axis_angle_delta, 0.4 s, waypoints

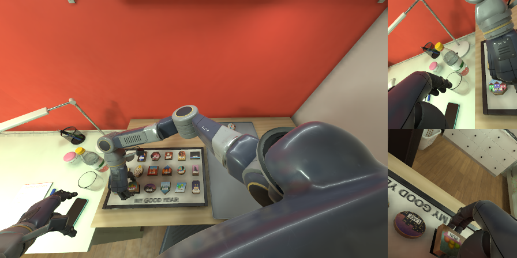R 370 123 52, -1 -8 -100, -87 48 -3, 36, tips 13 21 124, 23 71 125, 6 72 125, -10 43 56, -22 42 51. L 330 273 186, 0 -1 -100, -100 0 0, 96, tips 15 12 123, 21 -106 124, 4 -106 125, -13 -107 122, -28 -104 102. Base. Head -31 52. Camera 98 -36 673, 53 -31 -79, -51 -86 0

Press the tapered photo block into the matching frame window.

right position: -0.1 0.1 -1.5; rotation: -0.83 0.28 0.48 1.2; gripper: 2.1; thumb: 0.1 2.0 -0.5; index: 0.0 -1.0 -0.2; middle: 0.0 -1.0 -0.3; ring: 0.0 0.0 0.0; little: 0.0 0.0 0.0
left position: 0.0 0.0 0.0
base: 0.0 0.0 0.0
